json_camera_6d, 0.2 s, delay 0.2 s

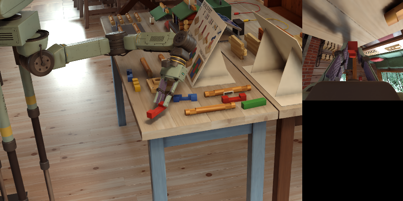R 44 2 1753, -35 93 -15, 80 21 -56, 23. Base. Camera 852, -7 -89 -45
{"arm": {"position": [0.044, 0.002, 1.753], "rotation": [0.491, 0.314, 0.812, 0.797, 0.214, -0.565], "gripper": 0.023}, "base": [0.000, 0.000, 0.000]}

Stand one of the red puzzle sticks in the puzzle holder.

{"arm": {"position": [0.036, -0.087, 1.769], "rotation": [0.715, -0.015, 0.699, 0.674, 0.281, -0.684], "gripper": 0.015}, "base": [0.000, 0.000, 0.000]}
